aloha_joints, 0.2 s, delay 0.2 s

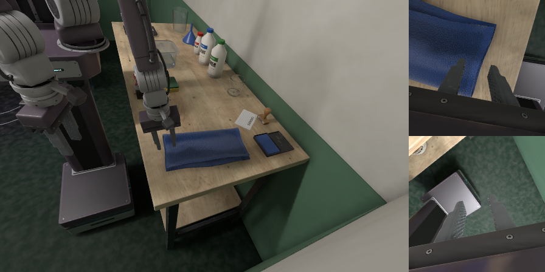R joints -44 47 83 0 50 -25, 381 126 153, 0 0 -100, 93 -36 0, 40. L joints 26 47 115 -28 15 -5, 372 377 61, 1 14 -99, -10 -98 -14, 40. Torso joints 812. Camera 781 271 574, -58 36 -73, 37 92 15
[0.457, 0.821, 2.005, -0.485, 0.266, -0.094, 0.36, -0.772, 0.817, 1.448, 0.003, 0.874, -0.435, 0.36, 0.812]

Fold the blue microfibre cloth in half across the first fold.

[0.470, 0.869, 1.987, -0.516, 0.237, -0.076, 0.36, -0.771, 0.819, 1.445, 0.003, 0.876, -0.435, 0.36, 0.812]
